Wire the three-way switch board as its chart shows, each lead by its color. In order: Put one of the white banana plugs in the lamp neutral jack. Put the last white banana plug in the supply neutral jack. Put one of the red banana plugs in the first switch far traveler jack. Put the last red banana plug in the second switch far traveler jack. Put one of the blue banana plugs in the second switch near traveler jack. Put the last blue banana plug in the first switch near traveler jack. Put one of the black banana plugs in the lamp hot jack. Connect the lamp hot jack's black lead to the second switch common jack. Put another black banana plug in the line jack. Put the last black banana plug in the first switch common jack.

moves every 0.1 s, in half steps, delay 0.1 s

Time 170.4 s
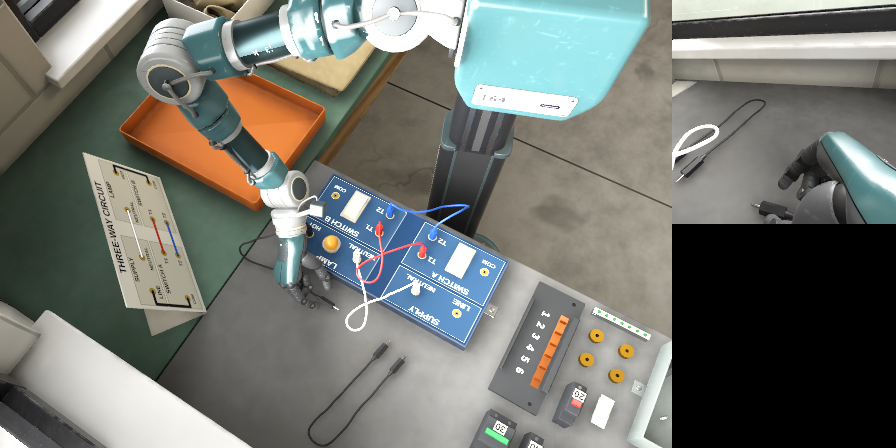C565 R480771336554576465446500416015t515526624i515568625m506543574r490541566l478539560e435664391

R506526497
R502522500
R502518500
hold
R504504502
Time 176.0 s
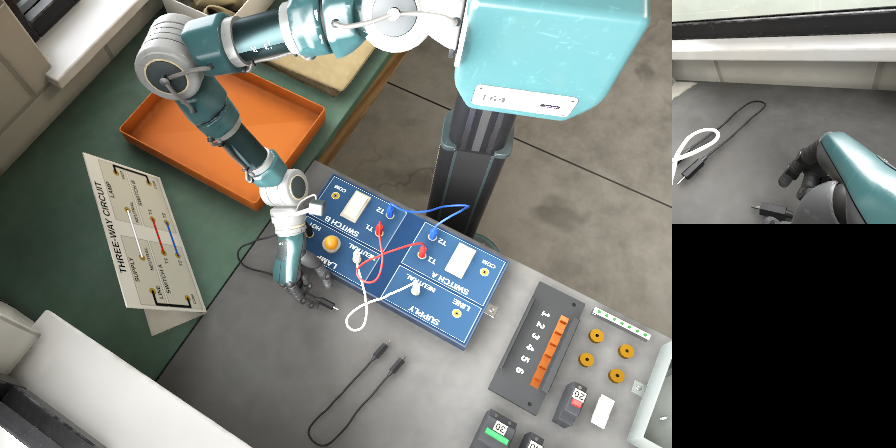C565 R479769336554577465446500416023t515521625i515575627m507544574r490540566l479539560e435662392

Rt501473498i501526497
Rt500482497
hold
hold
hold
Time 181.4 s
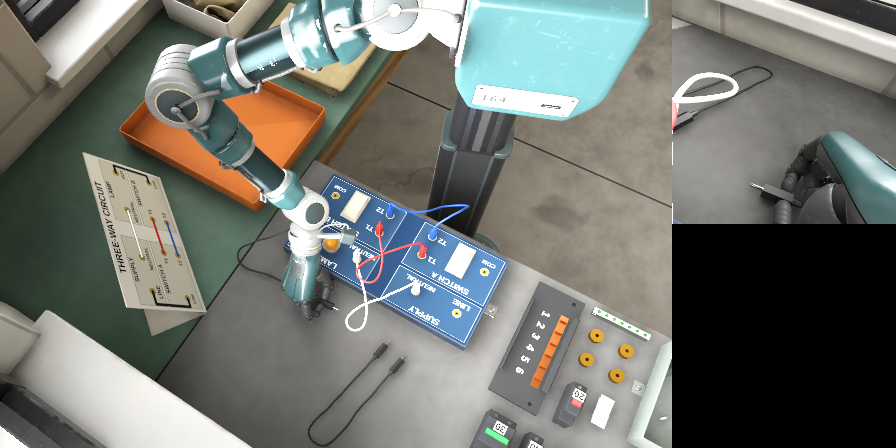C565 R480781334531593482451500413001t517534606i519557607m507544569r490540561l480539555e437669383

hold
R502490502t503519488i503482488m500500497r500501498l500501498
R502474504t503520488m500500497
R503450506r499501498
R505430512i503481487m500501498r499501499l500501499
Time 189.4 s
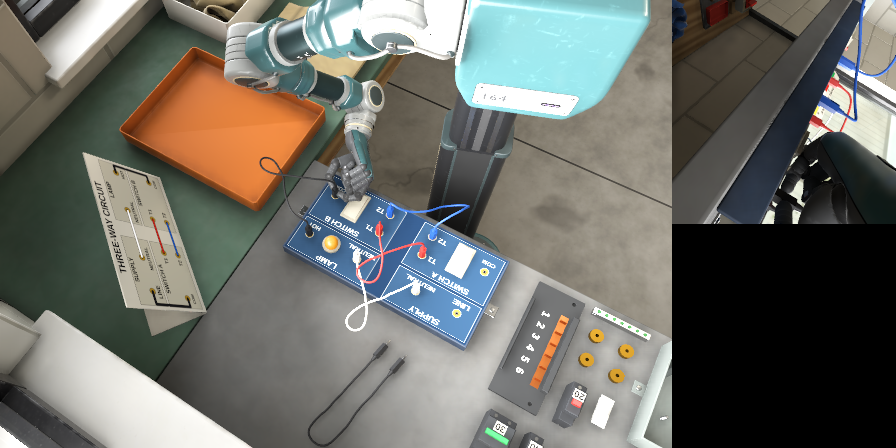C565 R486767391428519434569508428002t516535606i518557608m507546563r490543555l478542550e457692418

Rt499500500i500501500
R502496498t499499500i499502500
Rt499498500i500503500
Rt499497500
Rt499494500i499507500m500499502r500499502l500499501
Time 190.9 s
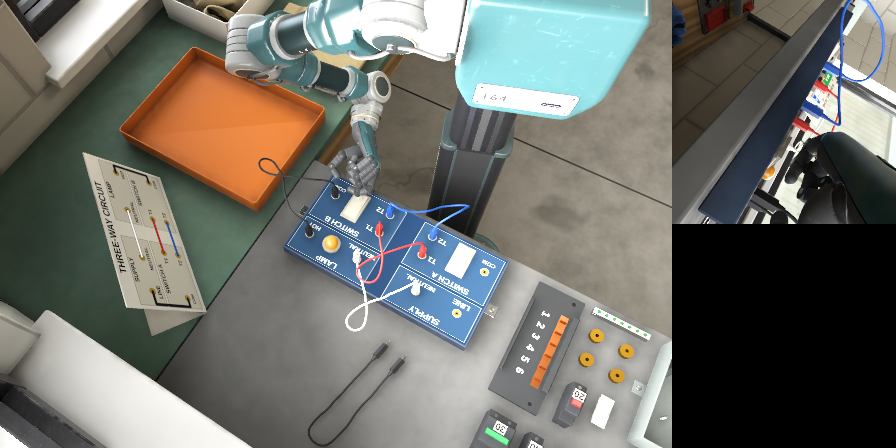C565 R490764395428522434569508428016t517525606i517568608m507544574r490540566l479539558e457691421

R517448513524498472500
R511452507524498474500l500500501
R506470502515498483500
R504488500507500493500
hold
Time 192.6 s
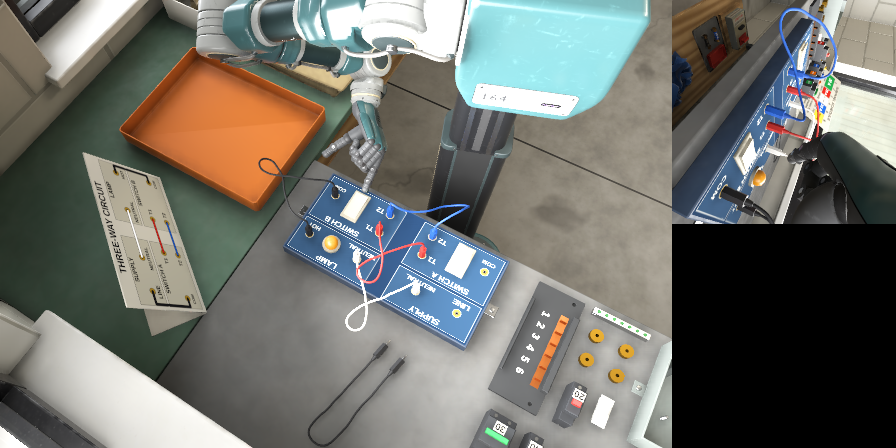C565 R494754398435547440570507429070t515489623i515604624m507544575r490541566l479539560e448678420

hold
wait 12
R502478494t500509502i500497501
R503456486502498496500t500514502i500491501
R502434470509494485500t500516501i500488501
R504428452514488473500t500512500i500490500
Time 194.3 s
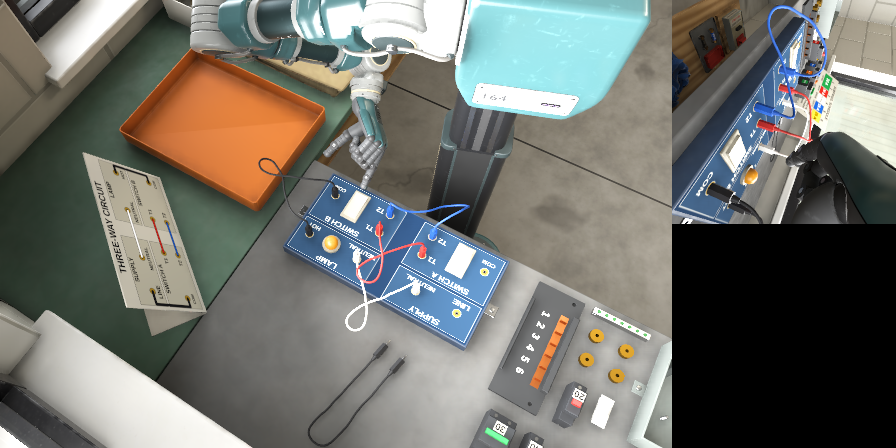C565 R494749397437549440571506430057t515498625i515597626m507544575r490541566l479539560e446675420

R503430436515478461500t500510500
R506440430512470453500t500512500i500494499
R504454430506466448500t500513500i500490500
R504466432500466446500t500511500i500489500
R503476434497468444500t500509500i500489500
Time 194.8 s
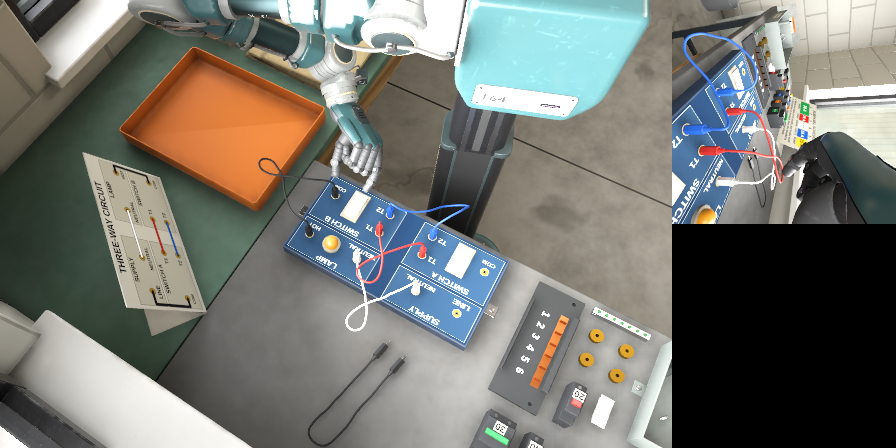C565 R496735381473573437583484446031t515517625i515583626m507544575r490541566l479539560e434646409

R503482436497470444500t500508500i500488500
R504488432497472442500t500507500i500488500
R504488424501476442500t501508498i501490498m500500499r500500499l500500499
R507486410509484441500t500500499i500497500m499500500r500499500l501500500
R512484399521490444500t500504499i500494499
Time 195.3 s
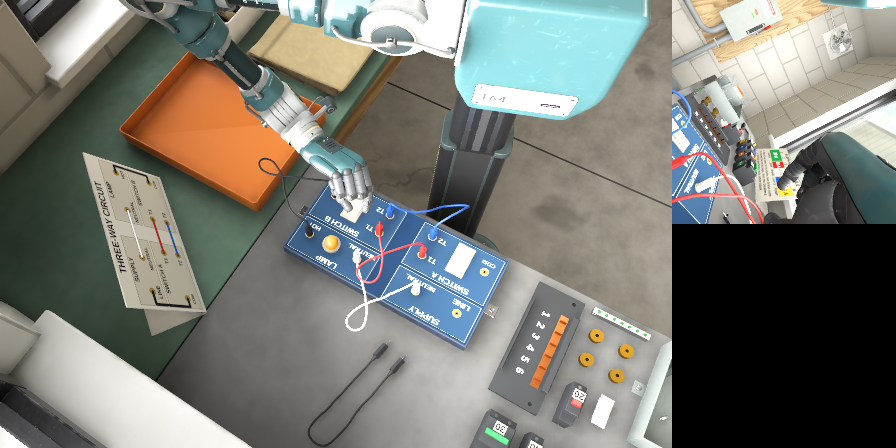C565 R498731362525572436575443466011t515529624i516566625m507544574r490541565l479539559e433636406

R517484391538498455500t501516496i502482495m500500498r500500498l500500499
R519488391550502472500t500498501i500499500m501500500r499500500l499500500
R520496407553502488500t500496501i499506501r500500501
R516504425548500498500i498511503m500500501l500500501
R513508441544498502500
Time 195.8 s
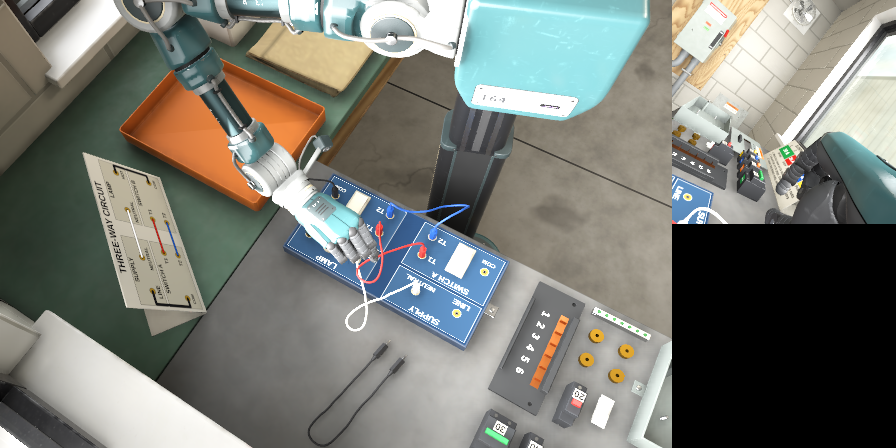C565 R503730338546580463558441444009t515530624i516563625m507543574r490540566l478539559e433642405

R510510451538498503500
R509512459532496505500
R509514465528496506500
R509514465526496506500
R511518461530494504500
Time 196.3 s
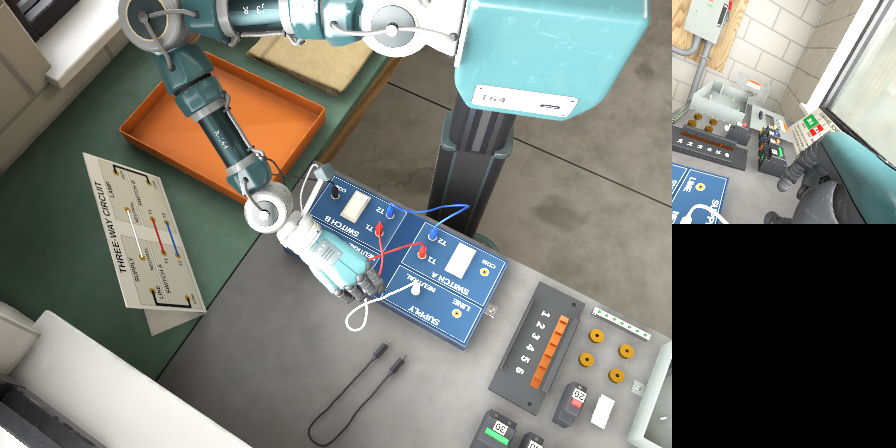C565 R504733327544589489562461431011t515528624i515566626m506544574r490540566l478539560e433650401

R512526453534492505500
R512534449538490507500
R513544439540488505500
R516560423548486502500
R517574411550486496500
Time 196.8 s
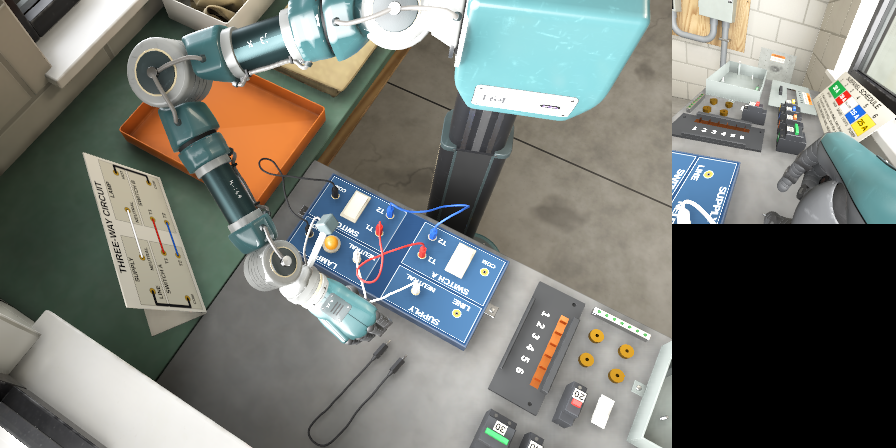C565 R507742314541589521568485428011t515528624i515566626m506544574r490540566l478539560e434662384

R519580413541488491500
R518580431527494490500
R514574455
R510566475502500498500
R507554489
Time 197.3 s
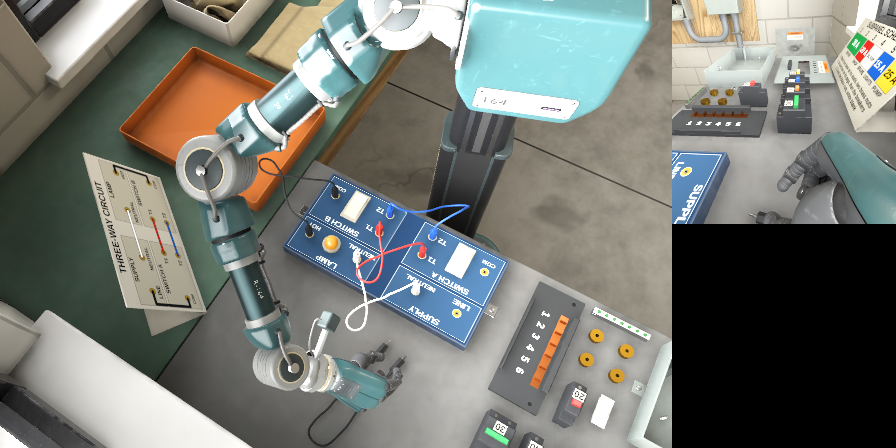C565 R510761297544577546573499431011t515528624i515566626m506544574r490540566l478539560e450681356

R506540495
R504520498
R502506500
hold
hold
hold
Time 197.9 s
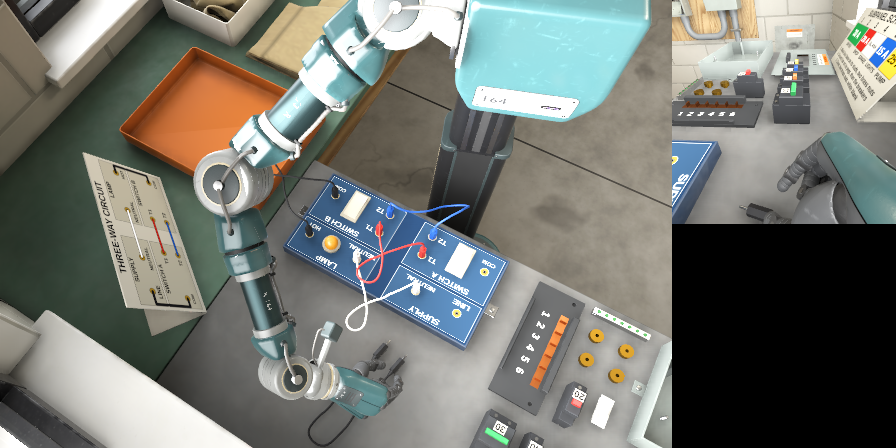C565 R511768296544577546573499431011t515528624i515566626m506544574r490540566l478539560e455686353

hold
R502498502
R502498504
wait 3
R513506511502500500500
R522514522
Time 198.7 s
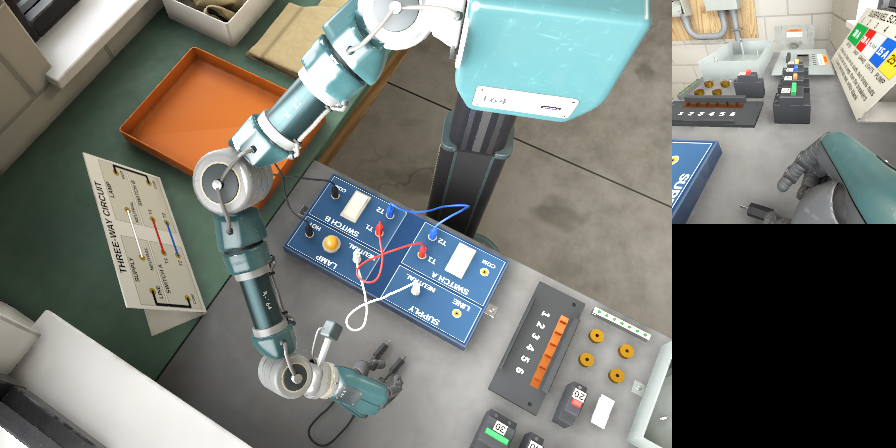C565 R511768297544577546573499431011t515528624i515566626m506544574r490540566l478539560e455686354

R524524526502502502500
R516528519502502502500
R511530513
R508530505
R502526500
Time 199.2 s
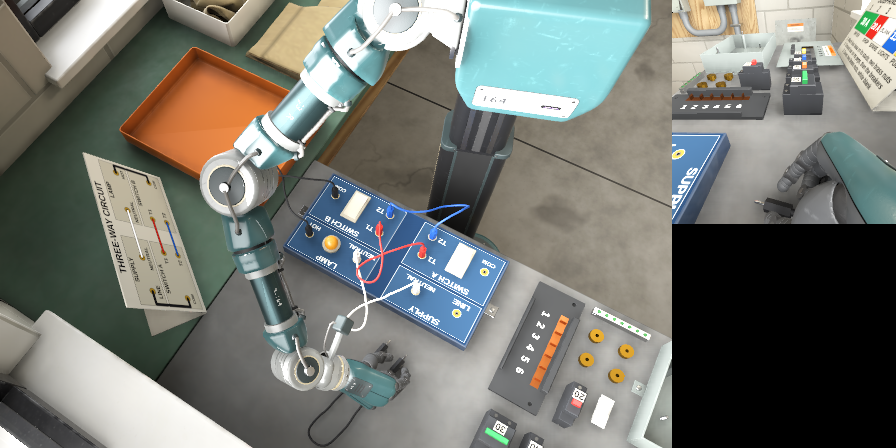C565 R515775301544577547572501431011t515528624i515566626m506544574r490540566l478539560e456689355

R502520500
R502510502
hold
Rt498500501
Rt498501500i500498500
R502506504t498504500i500495500
Rt498505500
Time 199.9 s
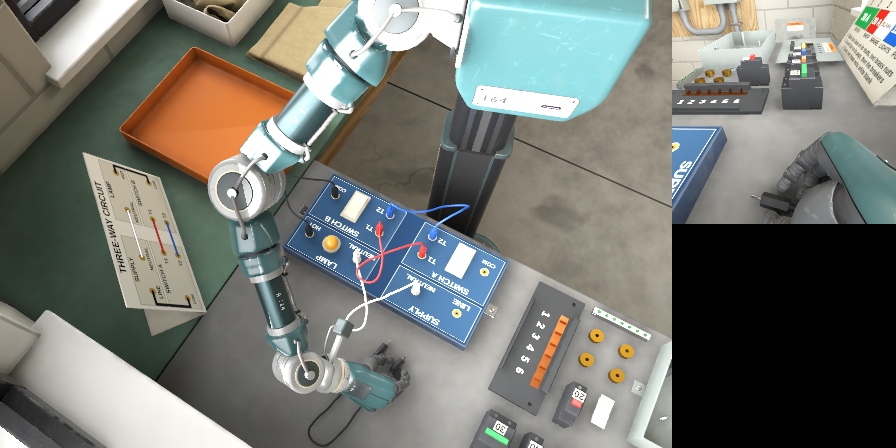C565 R515777301544577547572500431011t517528624i515565625m506544574r490540566l478539560e459691354

Ri500494500
Rt498505500i500494500
Rt498505500i500494500
Rt498505500i500492500
Rt498501499
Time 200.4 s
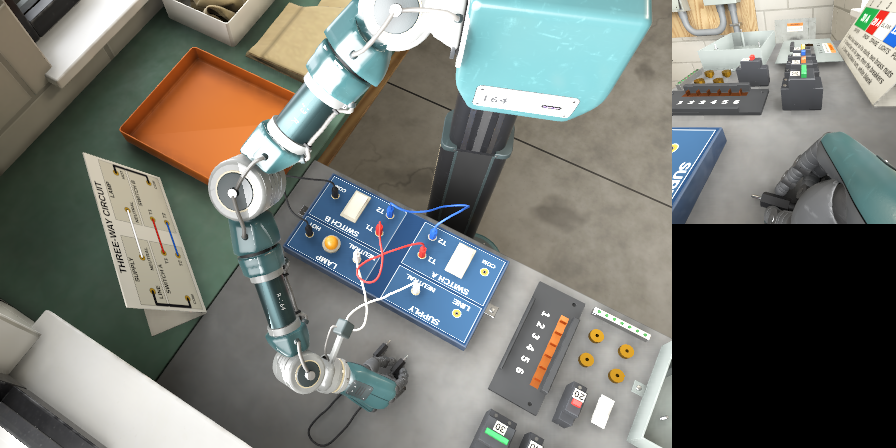C565 R515777301545577546572500431003t517533625i516560627m506544574r490540566l478539560e459691354

Rt499512496i502485495m500500499r500500499l501500499
Rt501524490i505475488m500500497r500500497l501500497
Rt503533485i507469482
Ri506471484m500500497r500500497l501500497
Ri506470484m500500497r500500497l501500497
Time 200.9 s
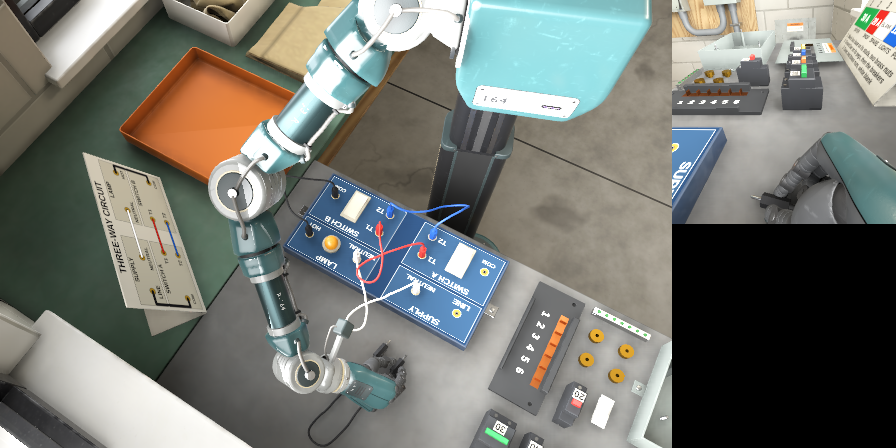C565 R515777301545577546572500431000t517534624i516556626m506544572r490540564l479539557e459691354

Rt502531486m500500497
Rm500500497r500500497l500500498
Rm500500497r500500497l500500498
Re501492490
Rm500500497r499501498l500501498e498482480
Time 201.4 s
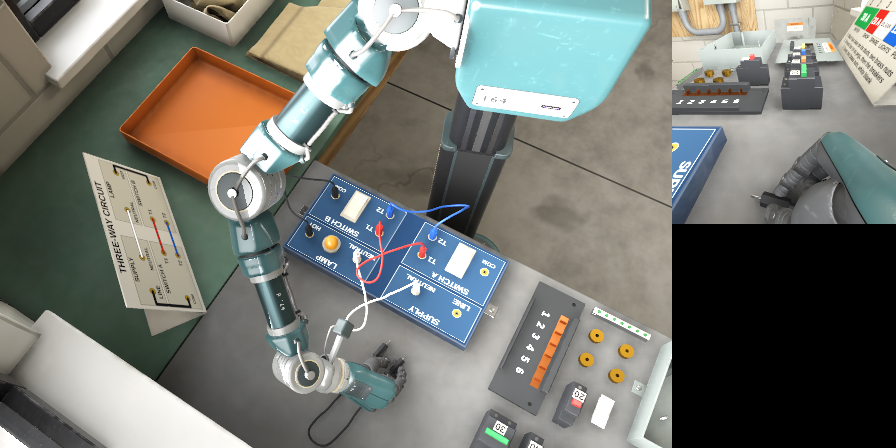C565 R515778301544577546572500431000t517535624i516556626m506544567r491540559l479539553e459691354

Re496476474
Re496476474
R501506506m500501498r500501499l500501499e498476472
Re500476474
Re504478472
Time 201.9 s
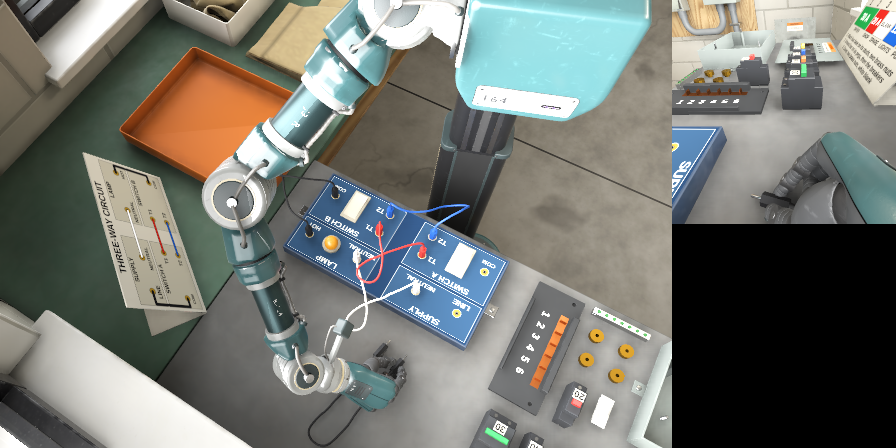C565 R515777301545577546572500431000t517535624i516556626m507545564r490541557l479540552e458685348

Rr500501499l500501499e506478470
Re506478470
R501494508
R503476508r499502499
R507448511500500502500i505471485
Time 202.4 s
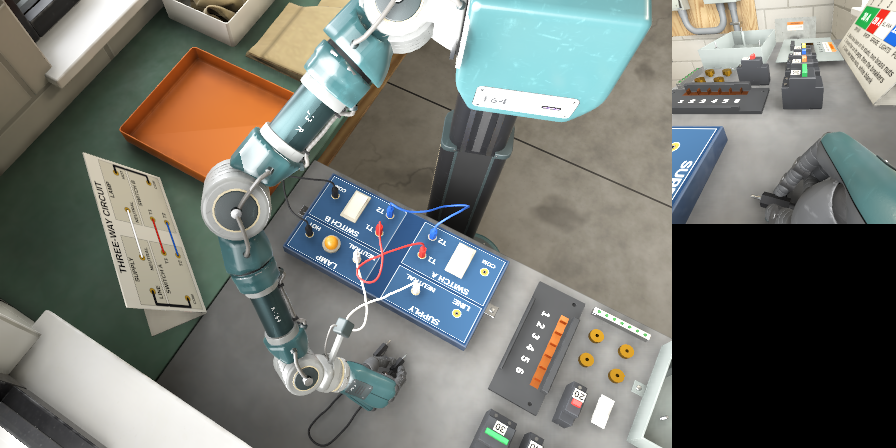C565 R515777301544577546572500431001t516535624i516556626m507545563r490542556l478542551e458679341

R511426511496498506500t502523491i504478490m500500499
R519412518483496517500t501516494i502485494
R528406524469494530500t502520493i503482493
R528422524465494529500t502523491i504478491
R524450520474494522500t503526490i505475489
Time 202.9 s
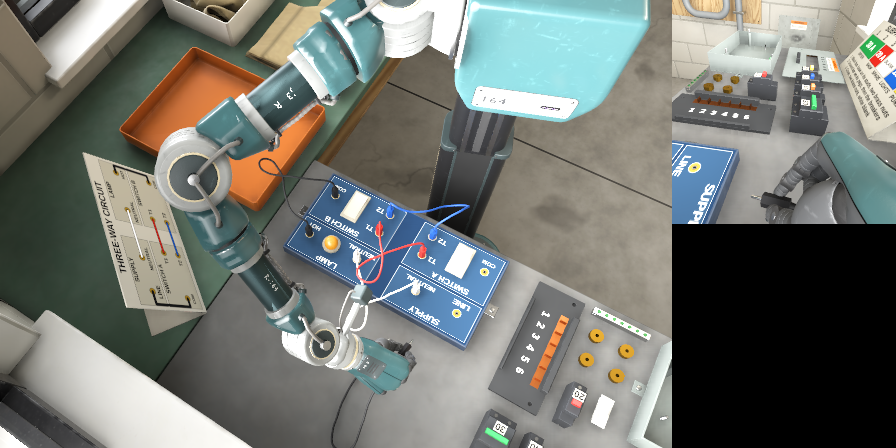C565 R518758304531588535574501433001t516535624i517557626m507545562r489543556l478542550e448660343

R517474515483496517500t503528488i504471486
R515478513485496515500t504531486i506469484
R519476514483496513500
R517478513483496513500t504524490i505476489
R515482511483498513500t504527488i505473487e520460476
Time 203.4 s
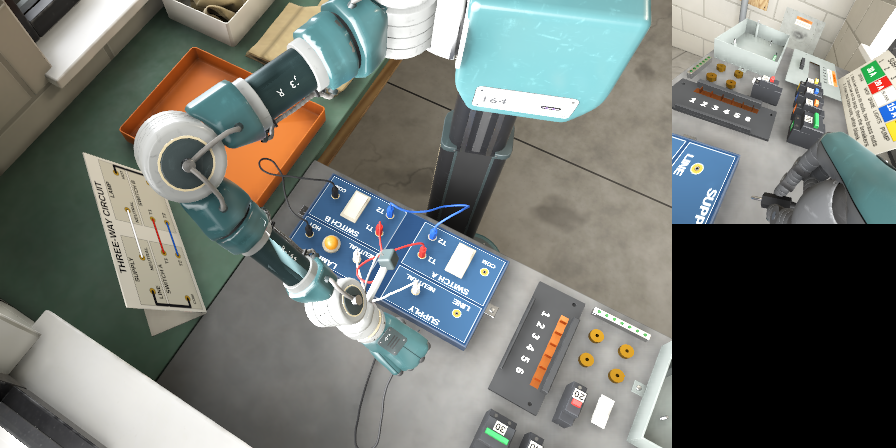C565 R522751306518596520576500435000t515535624i516557626m507545562r489543556l478542550e449643337

R509488511487498513500t504525490i505475489e509476491
R509490513489498513500t503522492i504478491e493498507
R509490513487496513500t503515495i503484494e489504513
R511490513487496511500
R513488509487498511500
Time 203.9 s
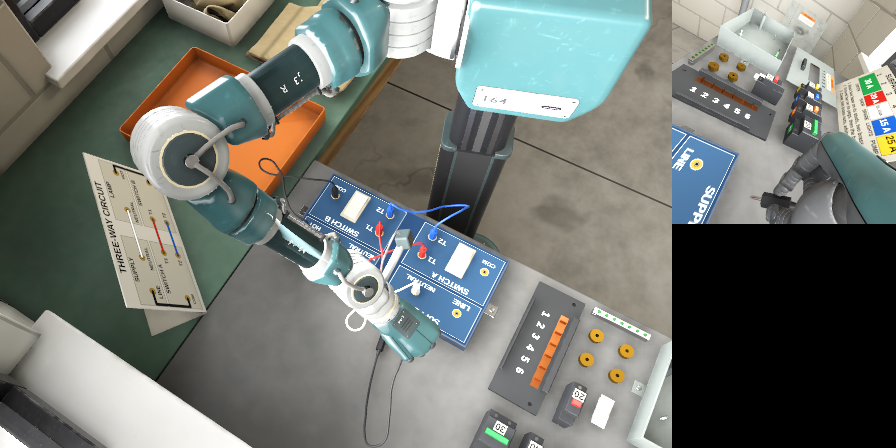C565 R524748309506599509578500437001t516535624i517557626m507545562r489543556l478542550e450638335

R513486507485498511500
R521484514476496518500e493520509
R530480525462494527500e491550515
R540478529453492534500e497582514
R544480524449490536500t503518494i502482493e509604509
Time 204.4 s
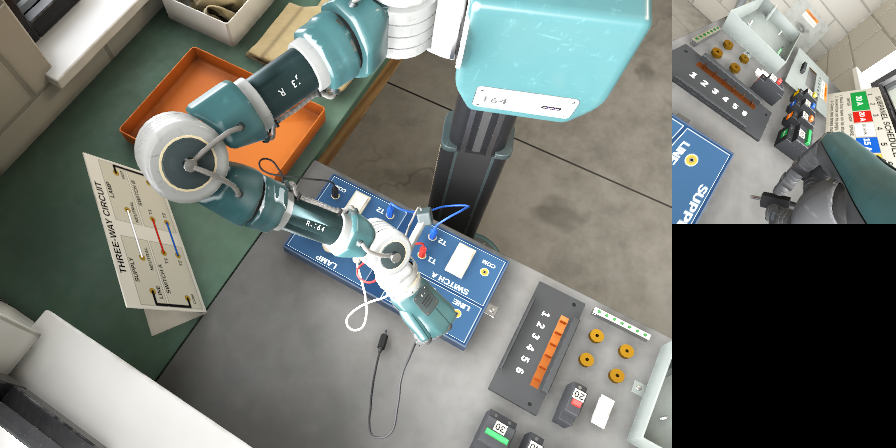C565 R528744311490599487580500440001t516535624i517557626m507545562r489543556l478542550e449642336

R545488520447492538500t503521492i503479491e521626508
R544494522447492536500t503524490i503476489e537640515
R545508538447492534500t504527489i505473488e545654534
R546520556447492532500t504530487i506471486e553658557
R545538562460496523500t504531485i505469484e555638567
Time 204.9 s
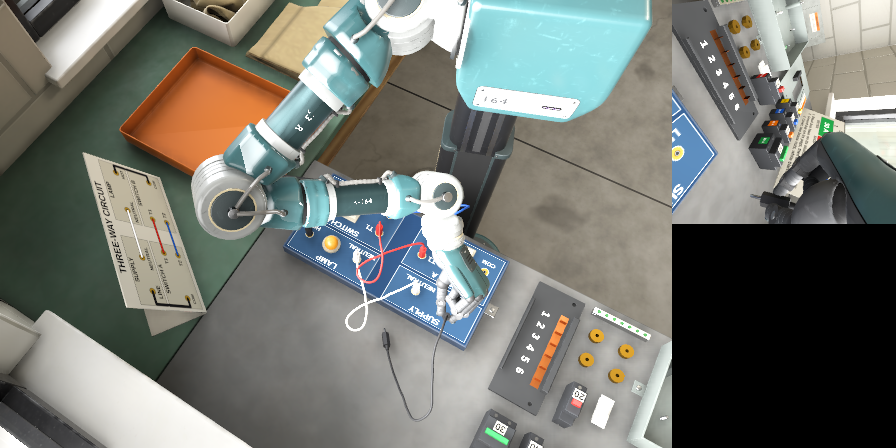C565 R538742317465576445585501447001t517535624i517557626m507545562r489543556l478542550e456674340

R544558556479498512500i506469484e552602552
R535568537t503527488i505473487e542562530
R524568522t502518493i503481492e531538515
R513558509t502515495i503484494e521522510
R507546507500500500500e513514507
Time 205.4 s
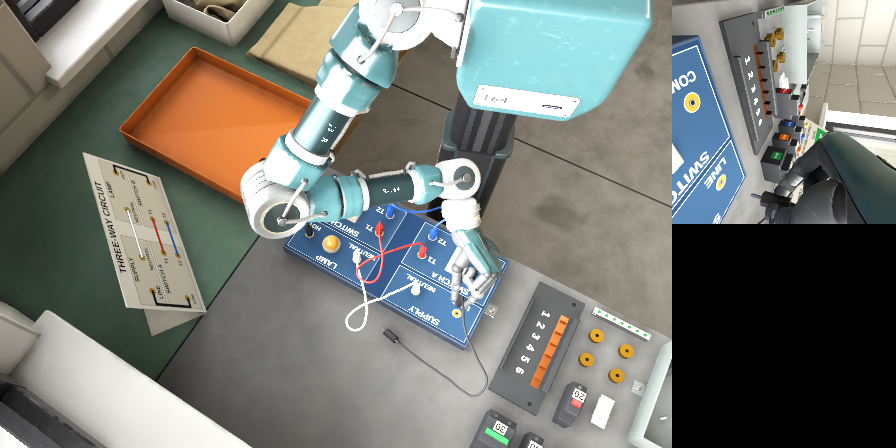C565 R546756327460564435586501448001t517535624i516557626m507545562r489543556l478542550e468698350

R504528504
hold
hold
hold
R502500500
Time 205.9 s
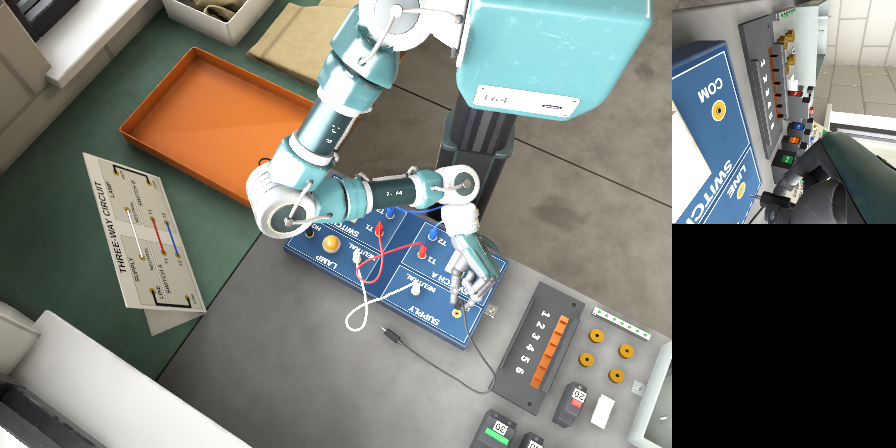C565 R547761327460564435586501448001t517535624i517557626m507545562r489543556l478542550e470700351

hold
hold
hold
R504502500496500500500
R504504500492500499500
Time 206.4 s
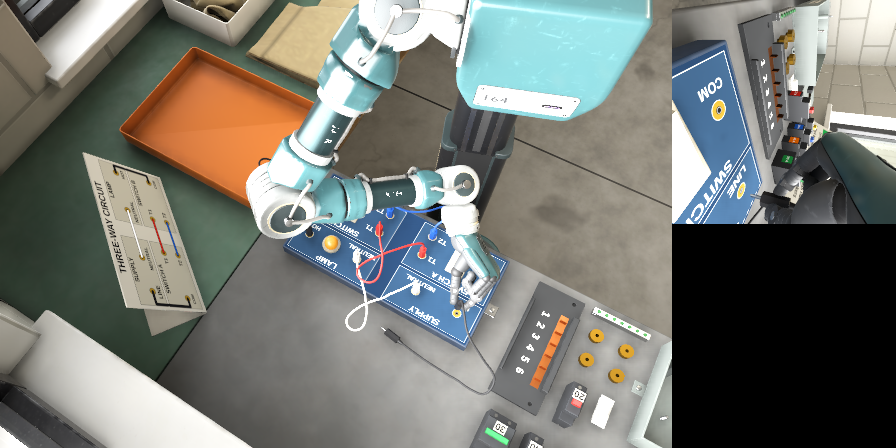C565 R547761327460564435586501448001t517535624i517557626m507545562r489543556l478542550e470700351

R504506500492500501500
R502506498492500501500e501510516
R502508498e498512522
R500512500e496510524
R502508500
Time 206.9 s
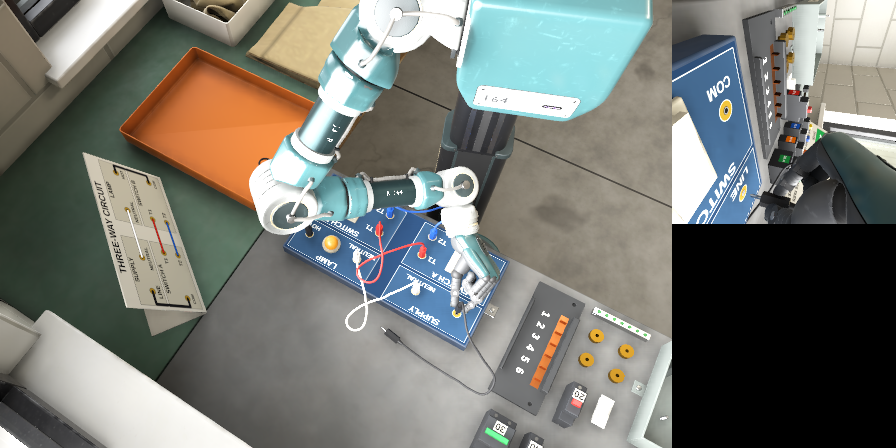C565 R547763327460560431586498448001t517535624i517557626m507545562r489543556l478542550e471702354

hold
hold
hold
hold
R502504502
R502510502
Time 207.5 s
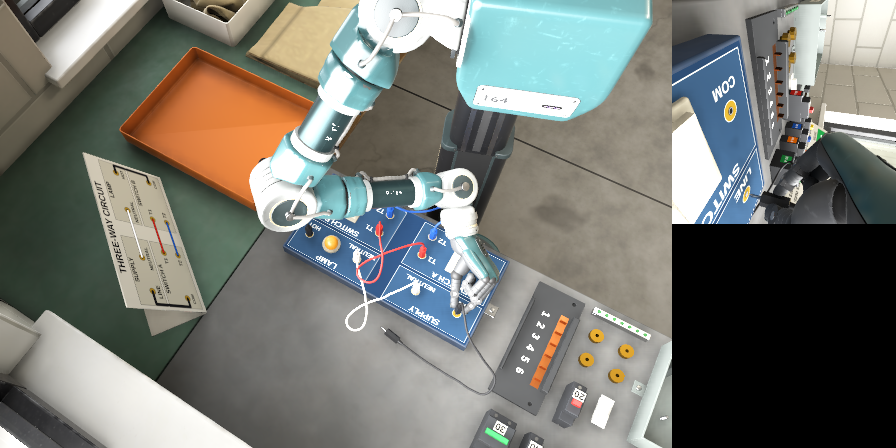C565 R547763326460560431586498448001t517535624i517557626m507545562r489543556l478542550e471703356

R502512504
R502510502
R502510504
R500512504t503517494i502483493
R498516506t504520493i503480492
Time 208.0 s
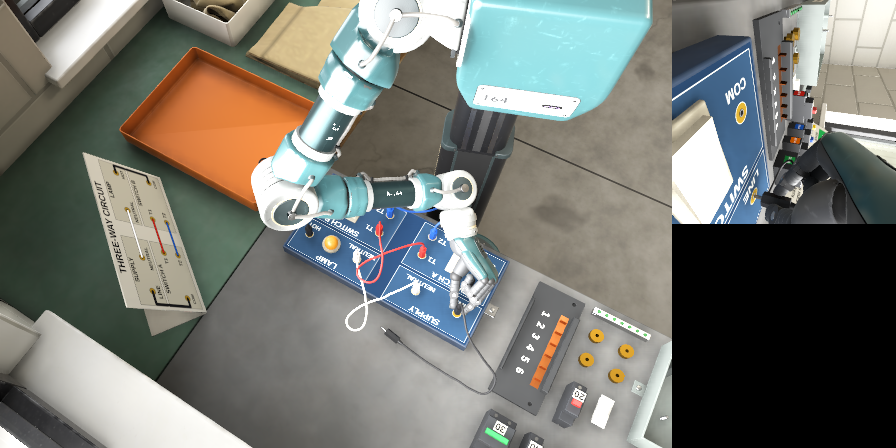C565 R547766327460560431586497448001t516535624i516557626m507545562r489543556l478542550e471703356

R498518506t504523491i504477490
R498518504t505526489i505474488
R498520506t505528488i505471486
R496522506t507530486i506468484
R494524505
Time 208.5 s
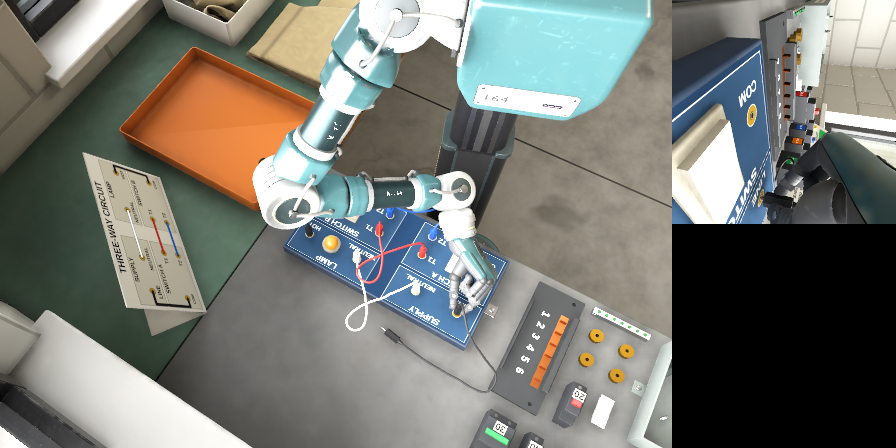C565 R547768327460560430586497449000t514536624i516557626m507545562r489543556l478542550e471704357

Rt505530486i507467483
hold
hold
R494516503
hold
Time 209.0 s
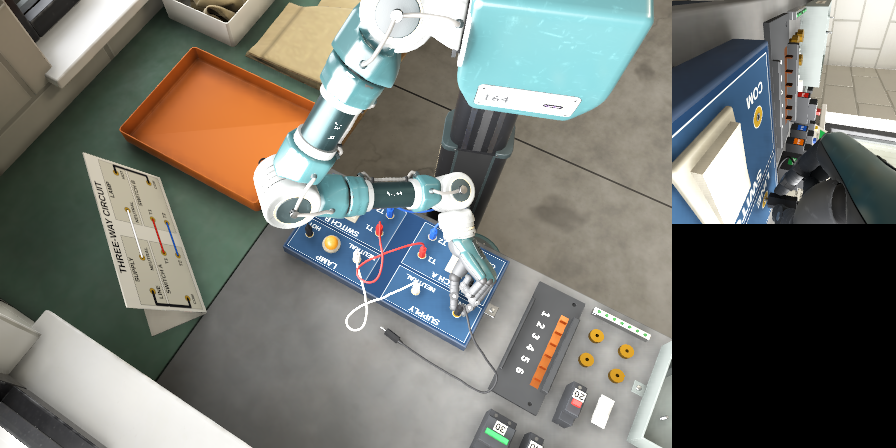C565 R547769327461560430586496449000t510538623i516558626m507545562r489543556l478542550e472704357

R494514503
R498506502
R502498502t506522491i505474488
R502498502t502508498i502491497
Rt499500500i500501500
R502500502t499499500i500501500
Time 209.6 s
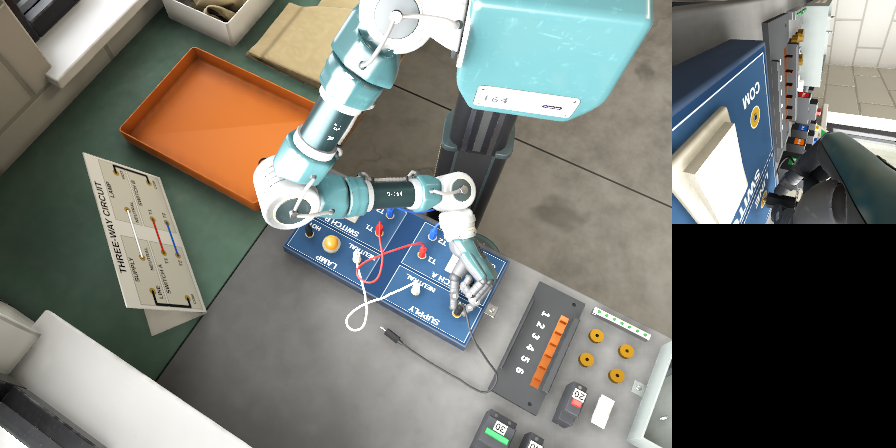C565 R547768327460560431586497448000t511537623i516559626m507545562r489543556l478542550e472704357

Rt499499500i499501500
Rt500498499i500501499
Rt501495500i499505499m500500502r500499501l500499501
Rt503494500r500499502l501497503
Rt504495501i500503499m500500505r500498506l500499504
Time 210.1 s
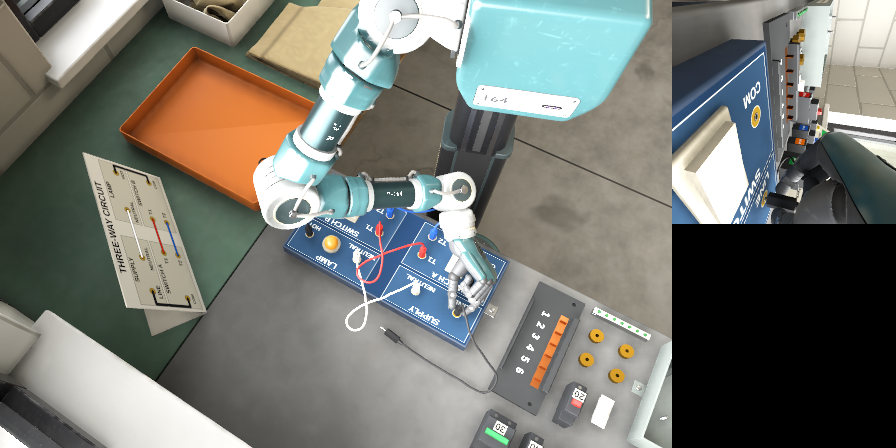C565 R547768328460560431586498448005t510534623i515562626m507545563r489543556l478542551e472704357

Rt503498501m500499508r500499504l500499503
R502498500i500499500r500499507l501500506
R502486500502500500500t501501500m500501504e497492492
R502472500506500500500m500500502
R504466500508500501500i500499500m499500502
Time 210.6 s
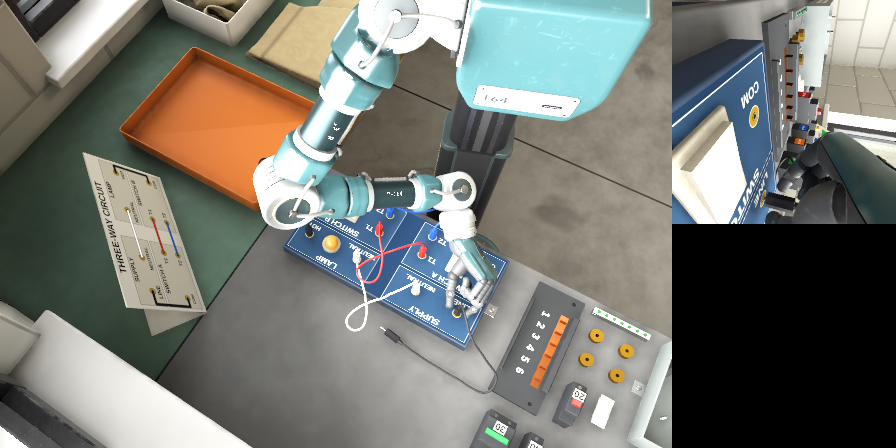C565 R547767327460561431586498448010t514529624i515565626m507544571r490541564l479539558e471704357

R502468500508500499500t501500500r500499501l500500501
R502478500m500500502
R502492502502500500500
hold
hold
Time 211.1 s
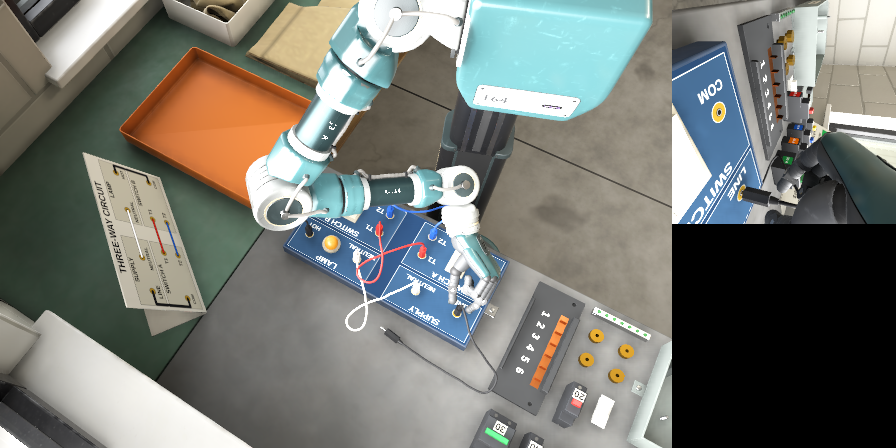C565 R547761327460564435586500448009t515530624i515564626m507544574r490540566l479539560e469701356

hold
hold
R502502502
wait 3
R502500498t500504500i501494500
R500500494
Rt500504500i501494500
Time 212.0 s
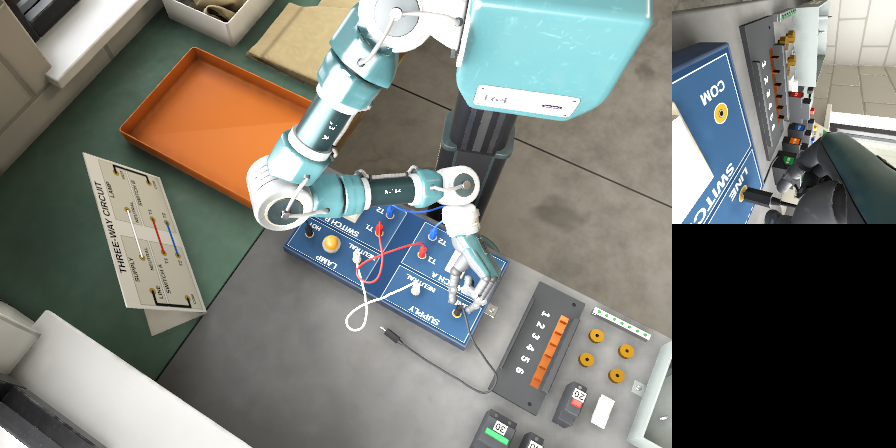C565 R547762327460564435586500448008t515531624i515563626m507544574r490540566l479539560e469702356

Rt500504500i500494500
Rt500504500i500494500
R502502502t500504500i501494500
R500504502t500504500i501497499
R500508504t500506498i501491497
